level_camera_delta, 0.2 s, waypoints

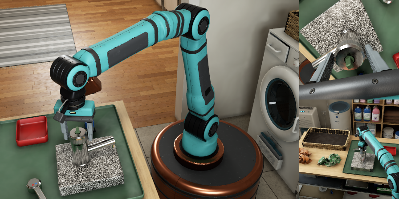R -217 711 832, 0 100 0, -100 0 5, 65. Camera 1712, 0 57 82, 100 -1 0

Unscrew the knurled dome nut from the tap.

R499501500500545499501
